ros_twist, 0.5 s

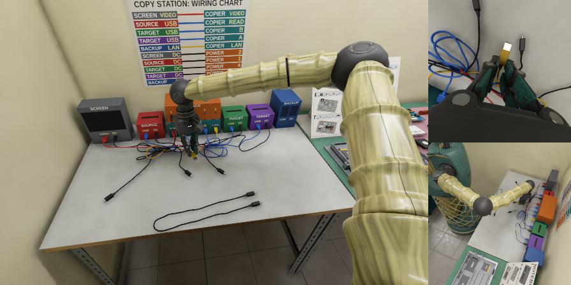R 738 -131 868, -10 -2 -99, -15 99 0, 14. Base. Head -18 40. Camera 131 -27 1412, 73 -24 -64, -31 -95 0

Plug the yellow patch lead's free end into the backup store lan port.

twist: {linear: {x: -0.001, y: -0.134, z: 0.022}, angular: {x: 0.00, y: 0.00, z: -1.03}}
gripper: {position: 0.011}
cmd_vel: {linear: {x: 0.000, y: 0.000}, angular: {z: 0.000}}
head: {pan: 0.00, tilt: 0.00}
